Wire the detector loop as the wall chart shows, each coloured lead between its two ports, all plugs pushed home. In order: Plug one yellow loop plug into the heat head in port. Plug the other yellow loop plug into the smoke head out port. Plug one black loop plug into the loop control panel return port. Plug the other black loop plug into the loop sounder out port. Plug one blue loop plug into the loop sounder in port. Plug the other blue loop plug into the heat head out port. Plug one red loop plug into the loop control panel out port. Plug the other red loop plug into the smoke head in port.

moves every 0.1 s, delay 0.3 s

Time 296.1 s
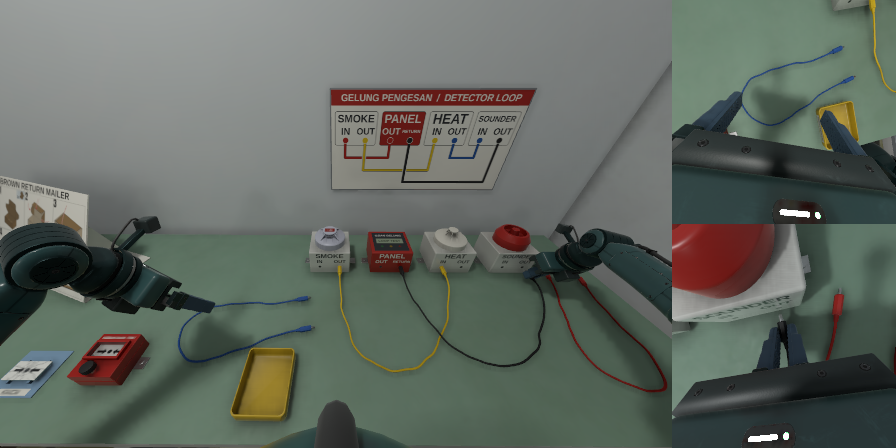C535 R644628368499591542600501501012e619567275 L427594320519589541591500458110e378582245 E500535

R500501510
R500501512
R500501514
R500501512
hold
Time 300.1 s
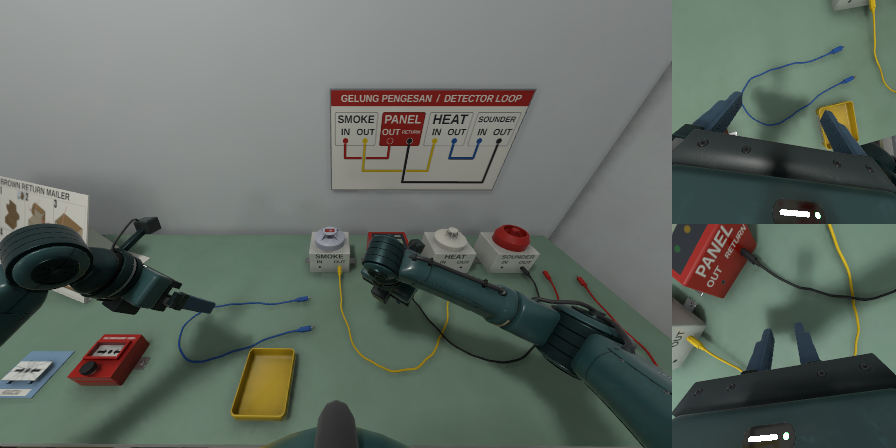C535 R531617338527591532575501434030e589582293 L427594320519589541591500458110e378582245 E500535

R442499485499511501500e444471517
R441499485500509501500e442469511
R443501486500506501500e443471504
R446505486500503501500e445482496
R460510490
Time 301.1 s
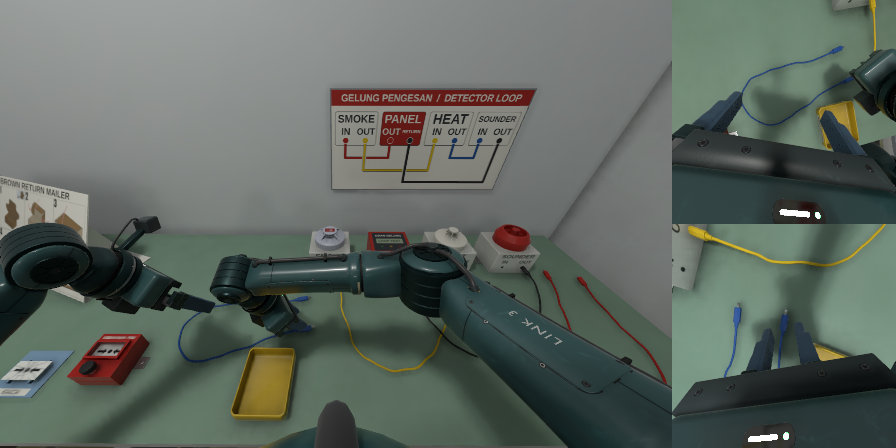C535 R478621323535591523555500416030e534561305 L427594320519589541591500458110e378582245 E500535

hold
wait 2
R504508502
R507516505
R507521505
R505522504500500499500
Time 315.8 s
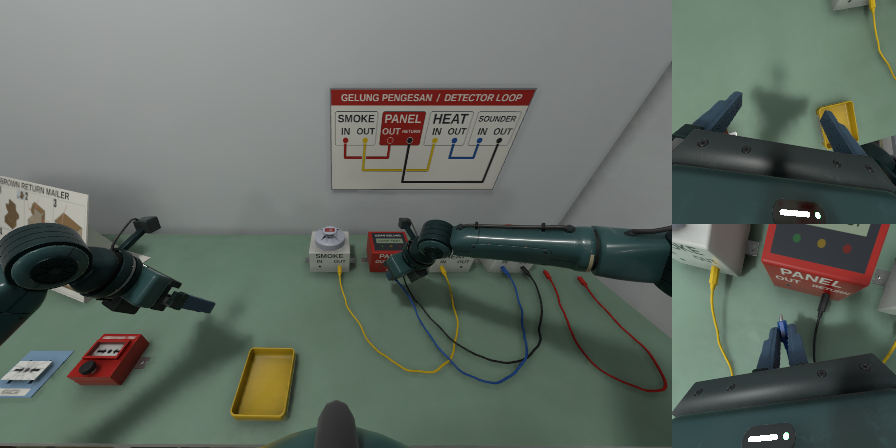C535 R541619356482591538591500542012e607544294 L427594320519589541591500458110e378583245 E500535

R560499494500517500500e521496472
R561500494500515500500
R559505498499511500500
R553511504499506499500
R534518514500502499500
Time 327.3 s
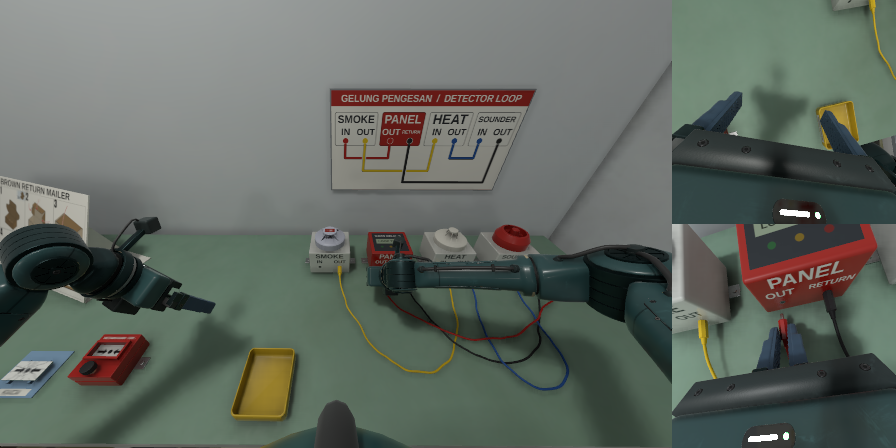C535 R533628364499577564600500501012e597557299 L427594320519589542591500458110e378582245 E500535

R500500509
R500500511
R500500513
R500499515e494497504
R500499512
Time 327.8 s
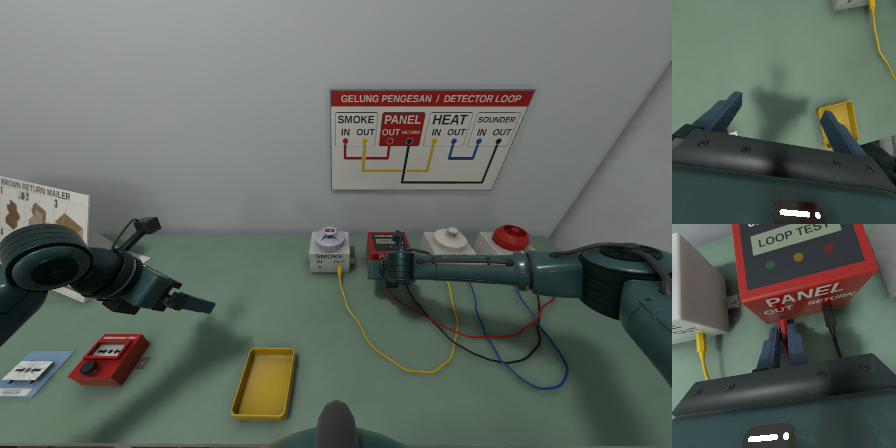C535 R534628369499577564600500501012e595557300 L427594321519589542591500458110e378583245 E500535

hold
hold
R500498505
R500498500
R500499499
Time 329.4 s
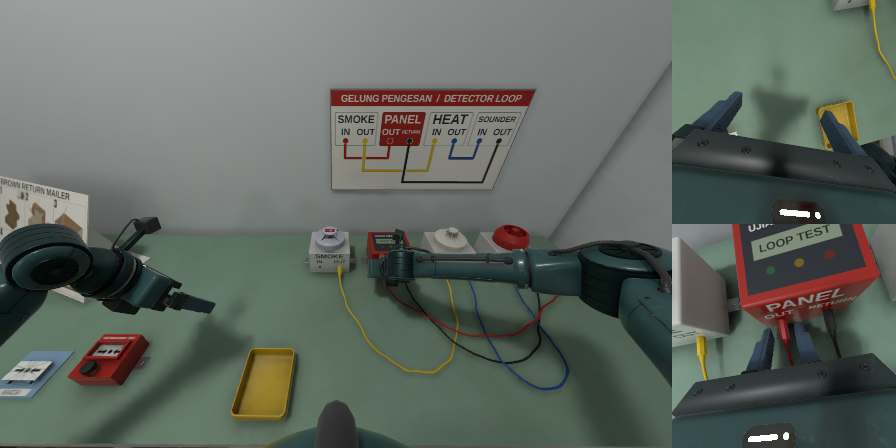C535 R534628370499577564600500501030e595556300 L427594320519589542591500458110e378582245 E500535

R514481484500501500500
R533480484500502500500e530486482
R549485488500505500500e535484476
R558492493499508500500
R562496497499512500500
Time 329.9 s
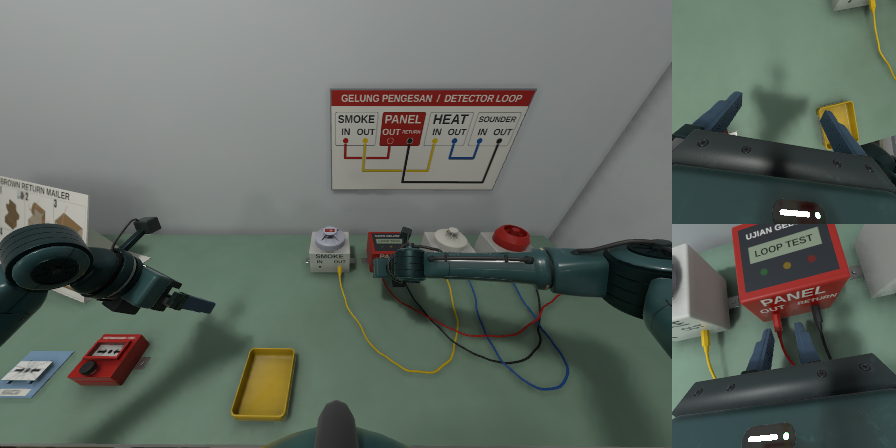C535 R537623365499577564600500501030e600554298 L427594320519589541591500458110e378582245 E500535

R562498498499516500500
R564499498499518500500e519496478
R563498497499518500500e516494480
R563498497499519500500e515494480
R563498497499519500500e513496481
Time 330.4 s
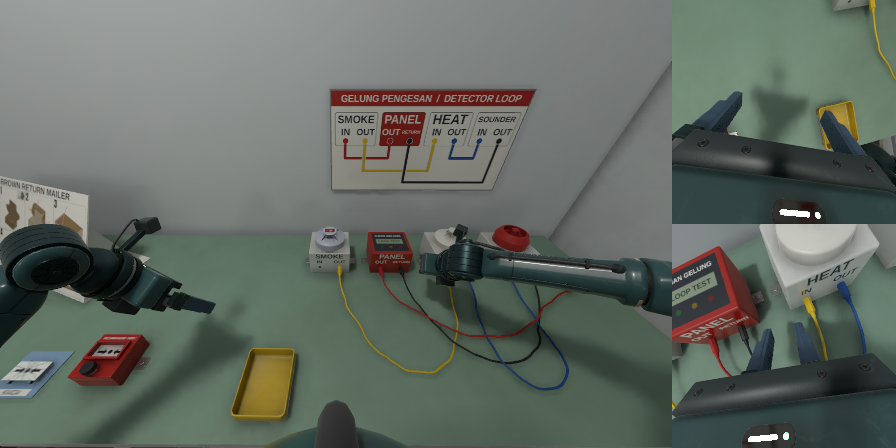C535 R571618362513578562598500479030e617549284 L427594320519589541591500458110e378583245 E500535

R562498497499518500500e510498484
R562498497499518500500e508497487
R563498496499518501500
R562498496499518501500
R562498496499518500500
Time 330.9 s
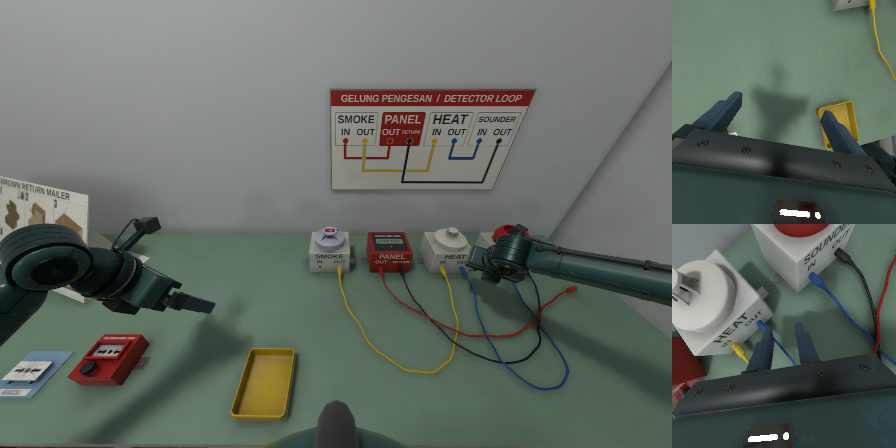C535 R606617360533579552584500446030e624547273 L427594320519589542591500458110e378583245 E500535

R562498496499518500500
R561498496499517501500e499499502
R561498496500516501500e497498507
R559499497500513500500
R556503497500508500500
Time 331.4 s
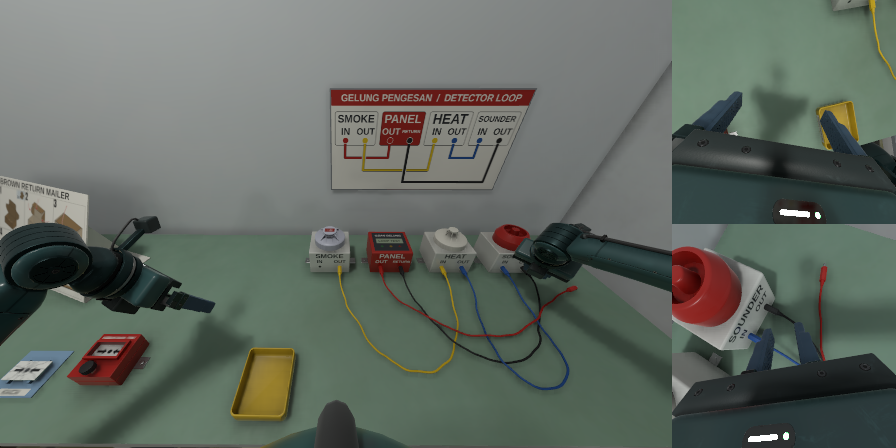C535 R640616359547580536561500421030e627547269 L427594320519589542591500458110e378582245 E500535

R544509498500504500500
R528515499
R512514500
hold
hold
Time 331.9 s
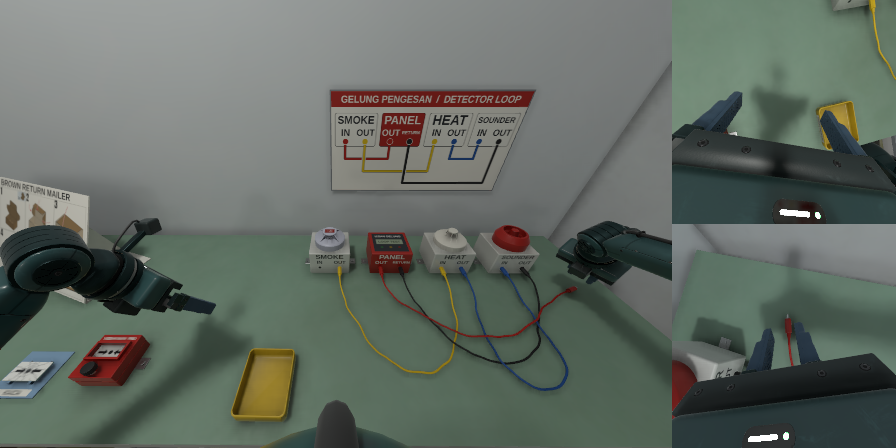C535 R669619358552581527546500411030e624549273 L427594320519589541591500458110e378583244 E500535

hold
hold
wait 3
R501509502
R503518504
R503523504500501500500
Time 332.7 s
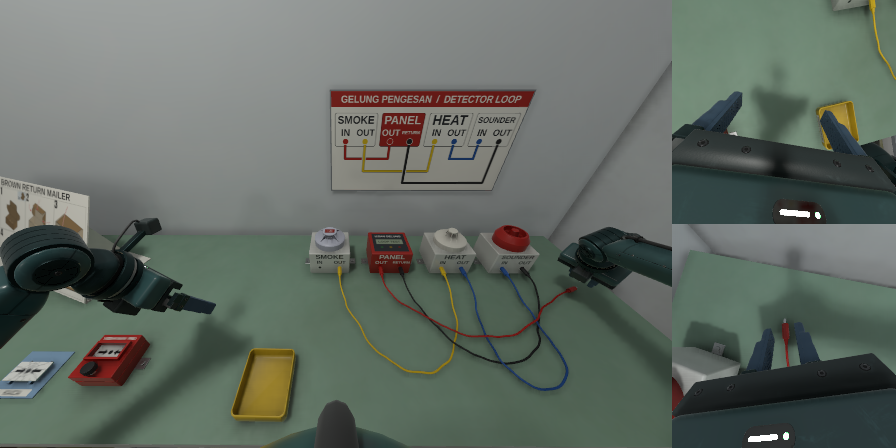C535 R671622357552581527547500412030e623551275 L427594320519589541591500458110e378583244 E500535

R502523502
R500519501
R500513500
R500507500
hold
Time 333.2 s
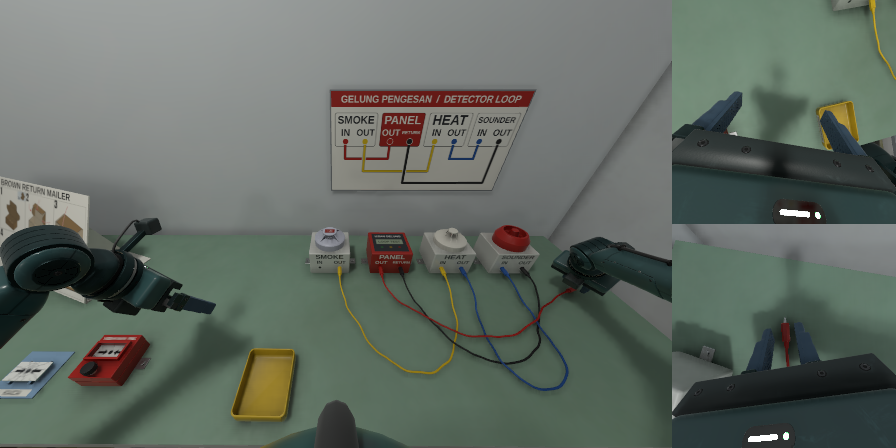C535 R672631359552581527546500411030e619557279 L427594320519589541591500458110e378583244 E500535

R500500500
R500500500499500500470
hold
hold
hold
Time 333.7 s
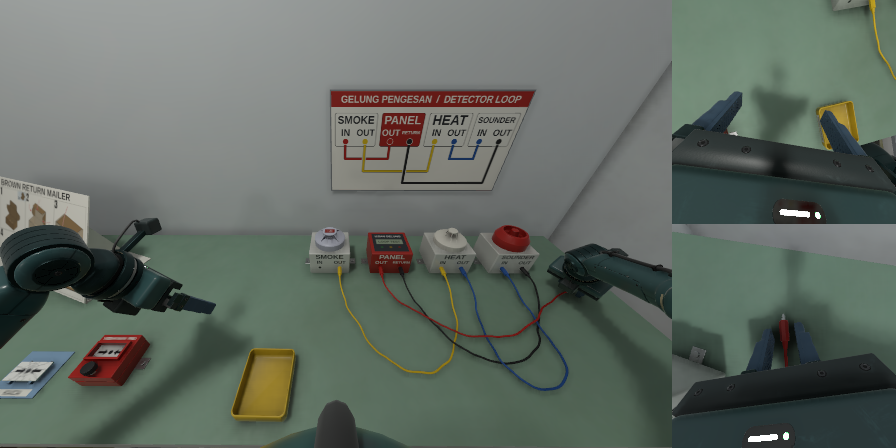C535 R672634359553581527546500411030e617559281 L427594320519589541591500458110e378583244 E500535

hold
hold
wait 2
R494489500
R486477500
R471469499e517474483
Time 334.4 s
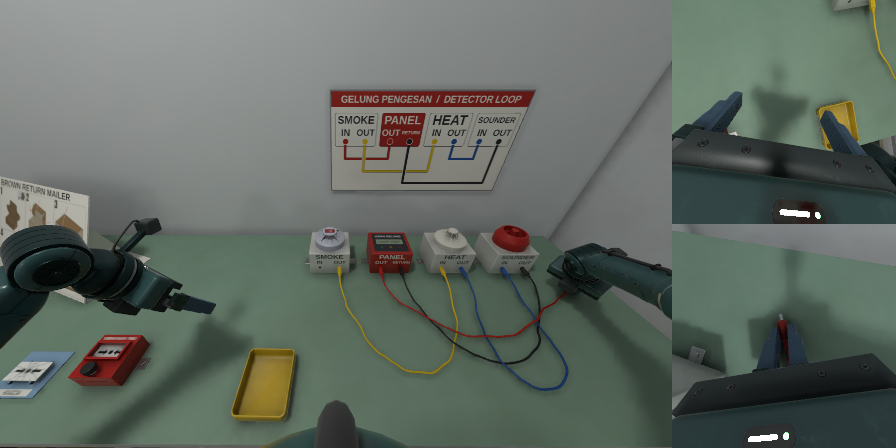C535 R672634359553581526546499411012e617560281 L427594320519589541591500458110e378583244 E500535

R457469499500499501500e515473482
R447477498500496501500
R440488498500494500500
R436496498500491500500
R435499499500488500500
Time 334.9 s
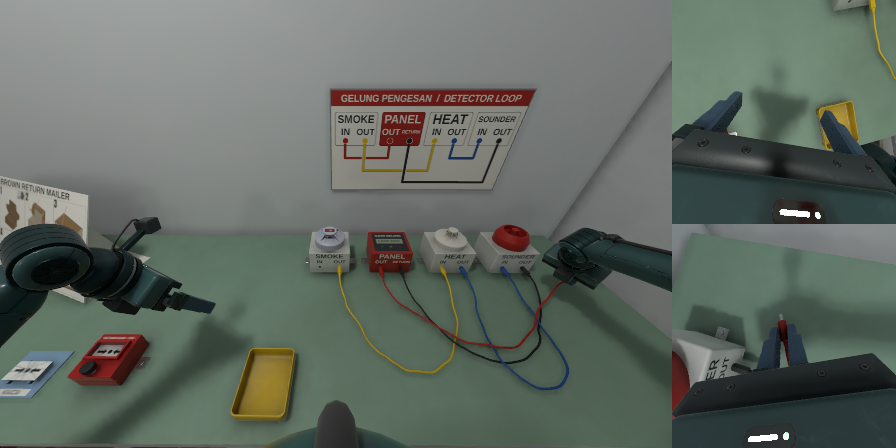C535 R660622358552581527546500411012e624549274 L427594320519589541591500458110e378583245 E500535

R435500499500486500500e499496503
R435500499500485500500
R434500499499484501500
R436500498499485501500
R434500498500485500500
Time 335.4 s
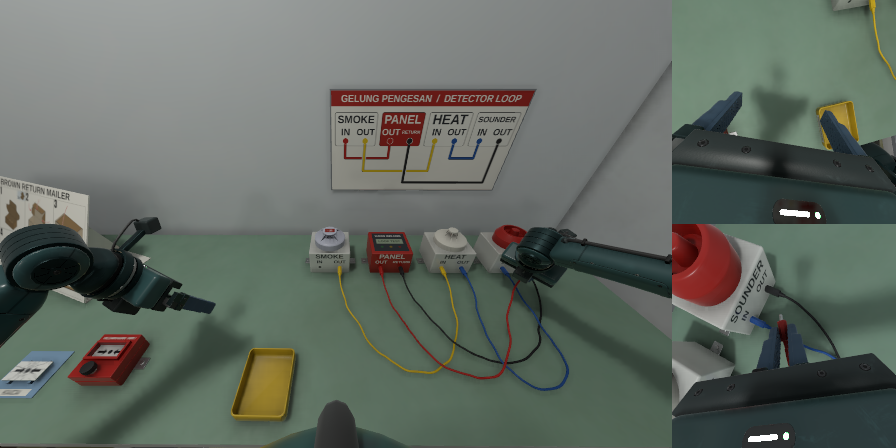C535 R629619357547581535560500420012e626546271 L427594320519589541591500458110e378583245 E500535

R435500498500485500500e487501519
R435500498500485500500e484500522
R436500498500485500500e482501523
R435500498500484500500e478503525
R435500498500485501500e476503525
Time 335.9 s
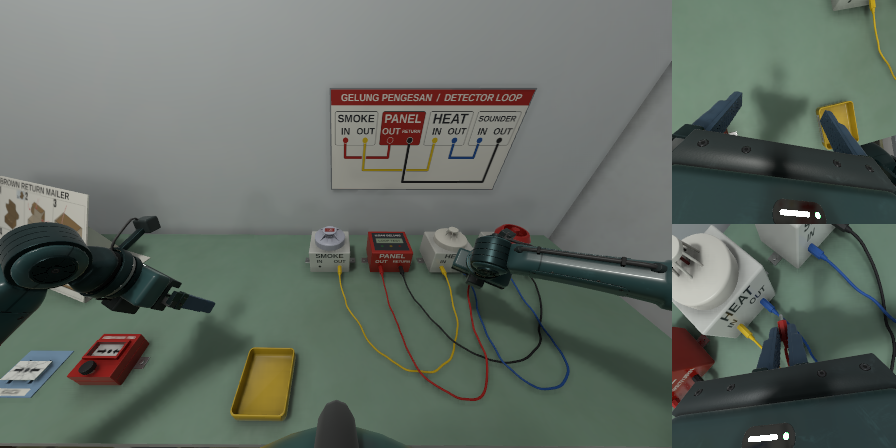C535 R589618355533581548582500443012e621547279 L427594320519589541591500458110e378582245 E500535

R435500497500485501500e473504525
R435500497500485500500e470505525
R434499497500485500500e467503525
R435499497500485500500e465503523
R435499497500486500500e463504521
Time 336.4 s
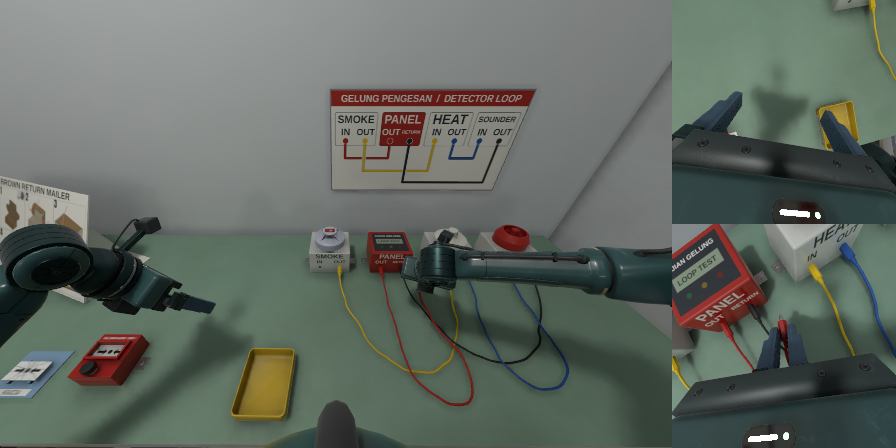C535 R554618353518581556595500469012e608549292 L427594320519589541591500458110e378583245 E500535

R435500496500488501500e458504520
R436500496500491501500e453504518
R435500496500494500500e449507515
R438502499500497500500e446509511
R442507504e446510506
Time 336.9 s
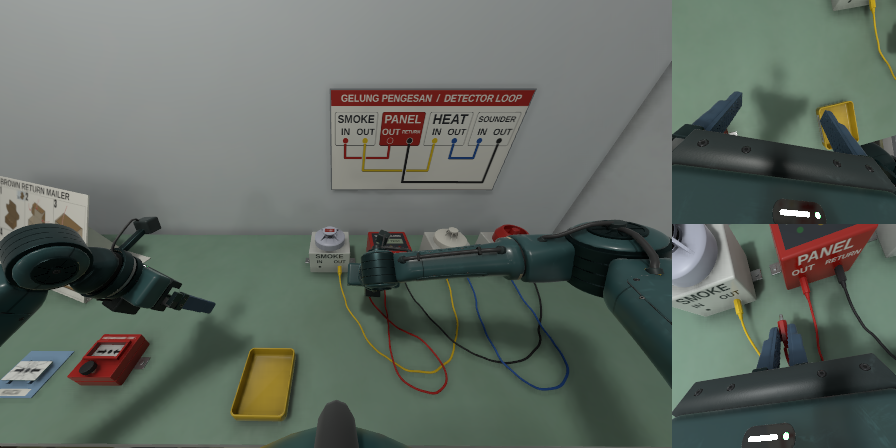C535 R518618351503581559600500495012e587551305 L427594320519589541591500458110e378582245 E500535

R459517514e458512501
R478524523
R493522525
R500516521
R502508512
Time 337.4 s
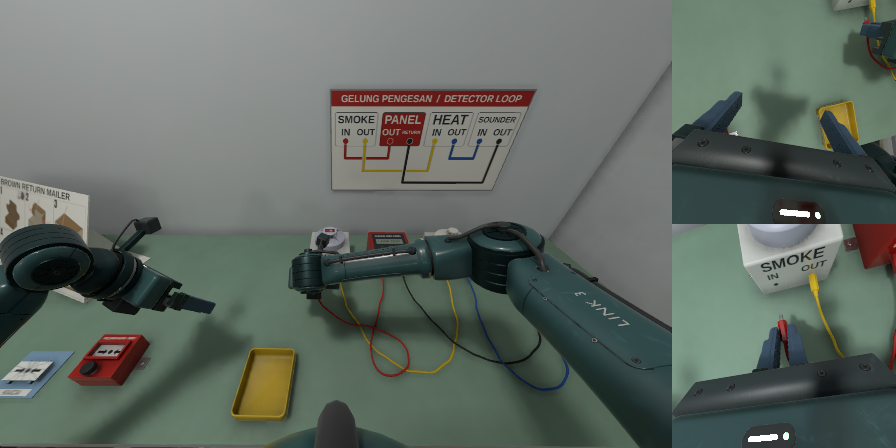C535 R486622353500581559600500501012e558556310 L427594320519589542591500458110e378583245 E500535

hold
hold
hold
hold
hold
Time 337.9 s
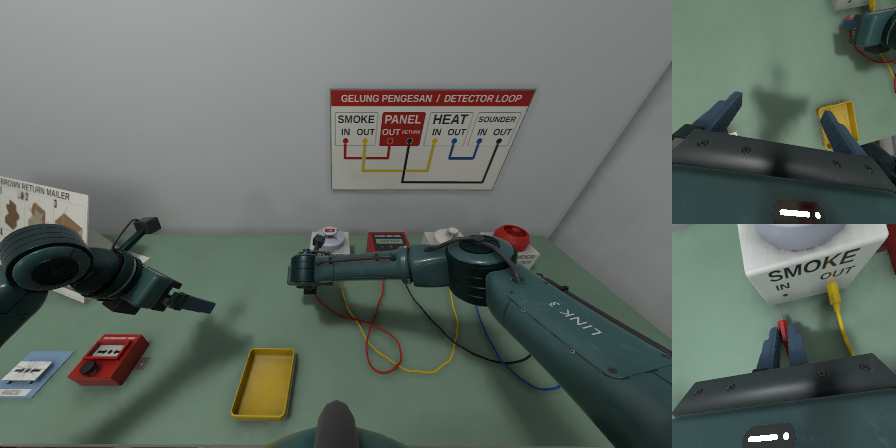C535 R484629361499581559600500501012e553560309 L427594320519589542591500458110e378583245 E500535

hold
R506500507
R510499513
R508499513
R503500511
R500500510
R499500509
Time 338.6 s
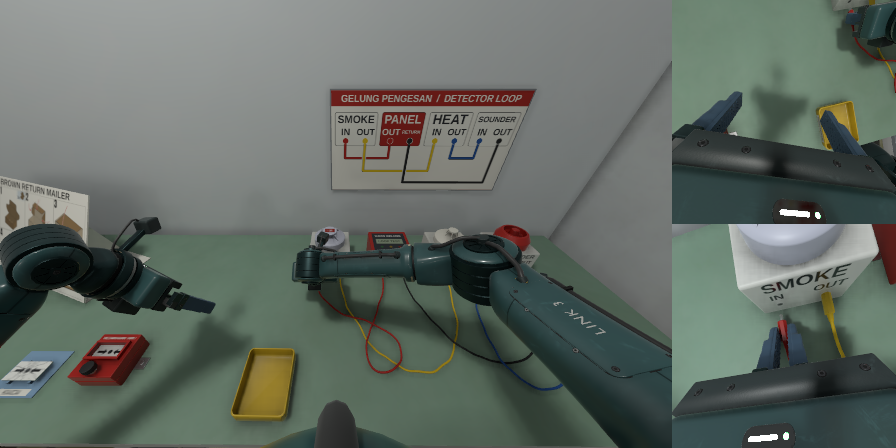C535 R486629364499581559600500501012e554560309 L427594320519589541591500458110e378583245 E500535

R500500509
R501500510
R501500512
R501500515
Re495496501
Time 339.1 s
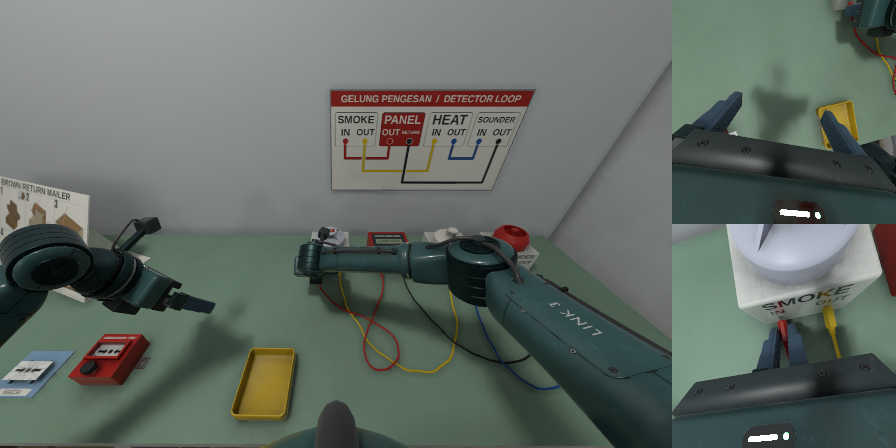C535 R487629369499581558600500501012e553561309 L427594321519589542591500458110e378583245 E500535

hold
hold
hold
R501500505
R501500500
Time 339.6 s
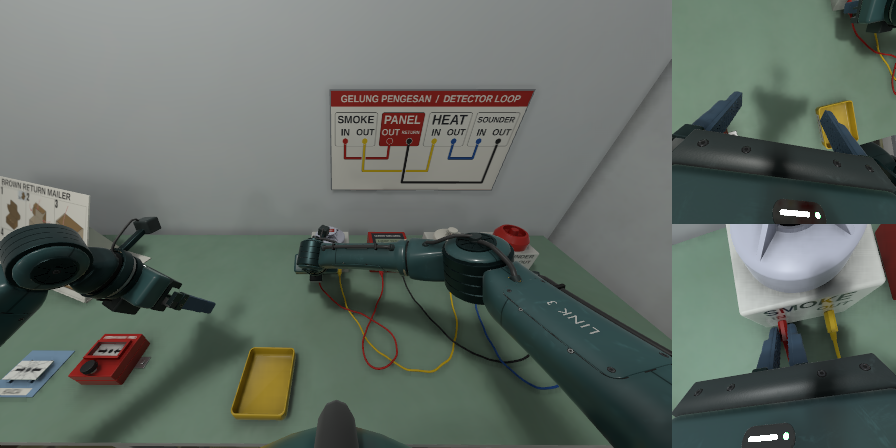C535 R486629371499582557600500501012e551560309 L427594321519589542591500458110e378583245 E500535

R501500499
hold
hold
R501499500500500500518
hold
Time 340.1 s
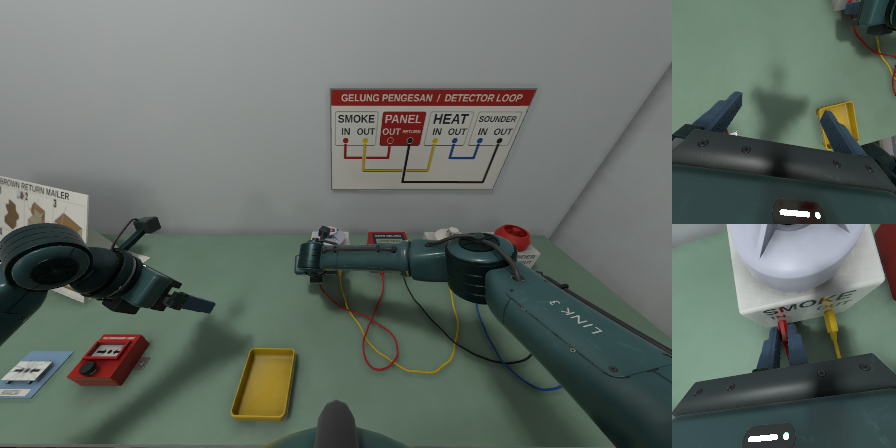C535 R487629370499581559600501502012e553560309 L427594320519589541591500458110e378582245 E500535

hold
hold
hold
hold
R500496496
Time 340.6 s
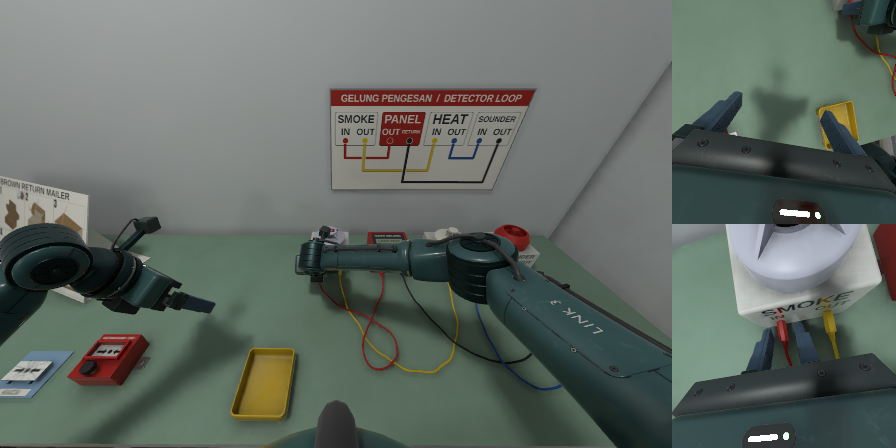C535 R487628370499581559600501502030e553560309 L427594320519589542591500458110e378582245 E500535

R501488490
R509479484
R521475477500499500500
R533475473499497500500
R542479474498495500500e553480495
R548484475497493499500e557481489
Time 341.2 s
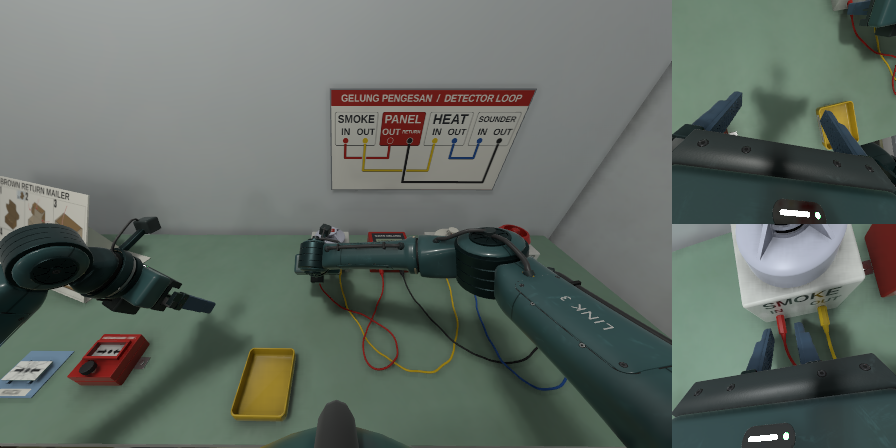C535 R489623366498581559600501502030e557557310 L427594320519589541591500458110e378582245 E500535

R549487476496492499500e558484483
R549487476496491499500e555486478
R549487476496491499500e555486472
R550486475496491499500e554485467
R550487475496491499500e550486461 Le500501500
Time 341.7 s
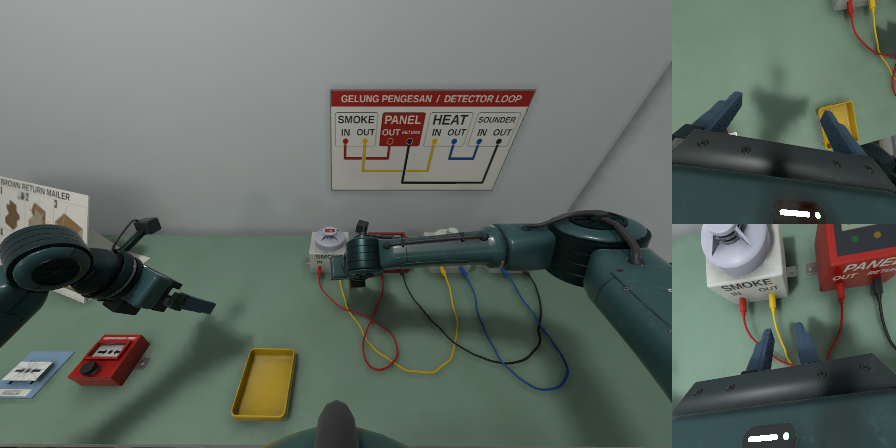C535 R509613353493582556599500511030e586548305 L427594320519589541591500458110e378583245 E500535

R550487476497491498500
R550487476497491498500
R550487475496491499500
R551487475496492499500
R549487476497493498500
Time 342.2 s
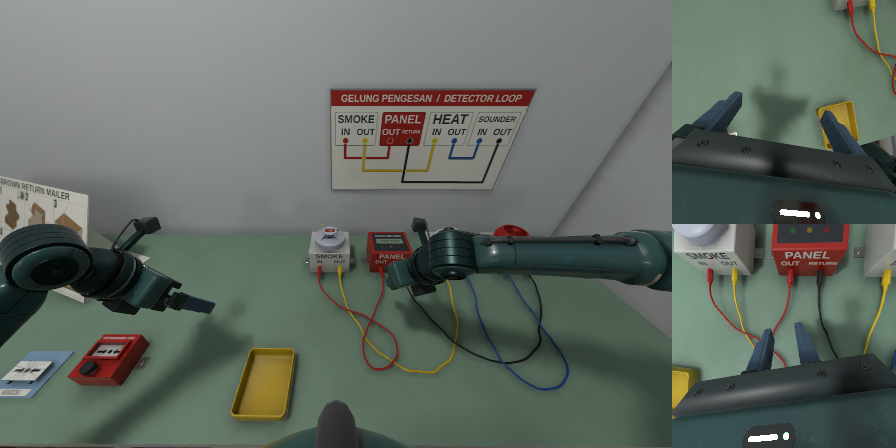C535 R538605338485586549596500529030e615540286 L427594320519589541591500458110e378583245 E500535

R547487477498495499500
R540489481
R530493486499499499500
R518496492
hold
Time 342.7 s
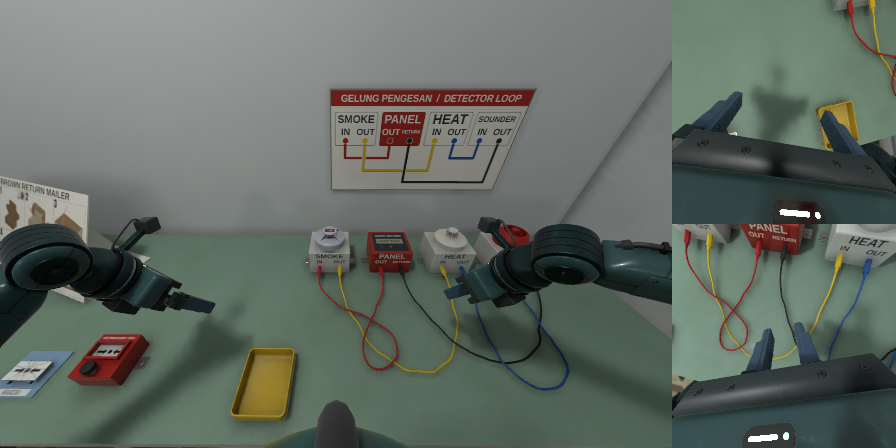C535 R565597325480589542591500542030e633540254 L427594320519589541591500458110e378583245 E500535

R502500500
hold
hold
hold
hold
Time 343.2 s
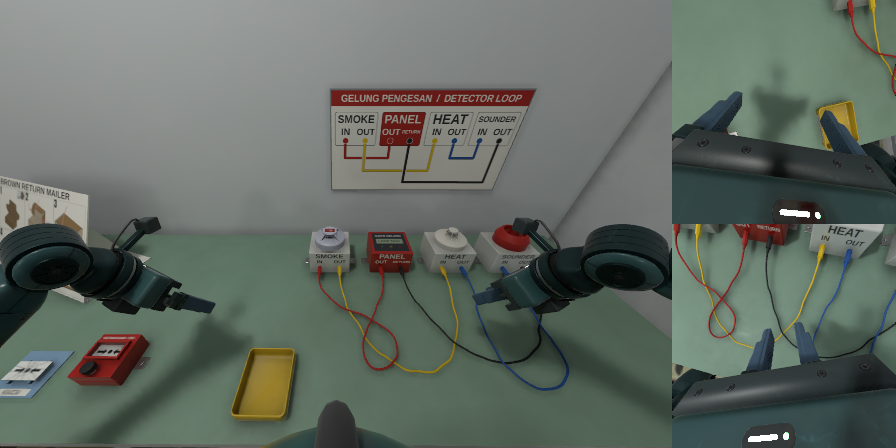C535 R574595322481589541590500543030e635542243 L427594320519589541591500458110e378583245 E500535

hold
hold
hold
hold
hold
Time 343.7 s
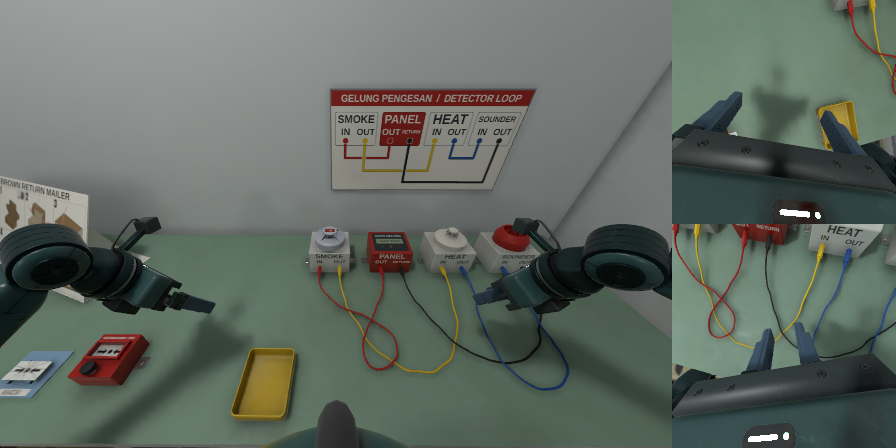C535 R574595322481589541590500543030e635542243 L427594320519589541591500458110e378583245 E500535

hold
hold
hold
hold
hold
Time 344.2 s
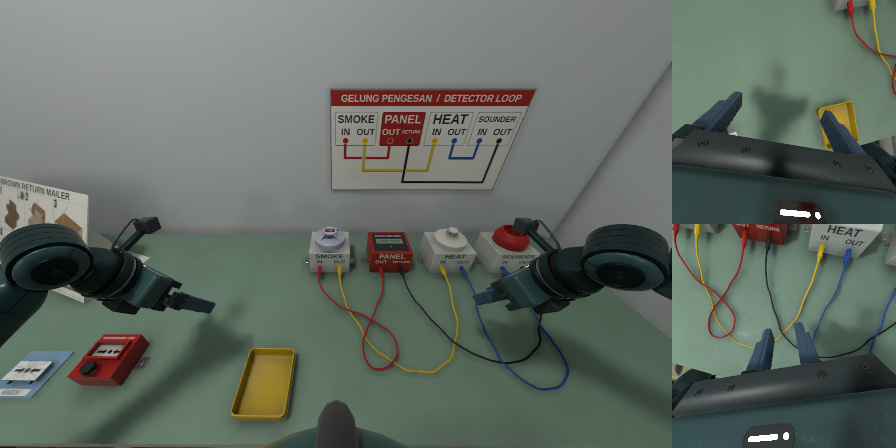C535 R574595322481589541590500543030e635542243 L427594320519589542591500458110e378583245 E500535

done
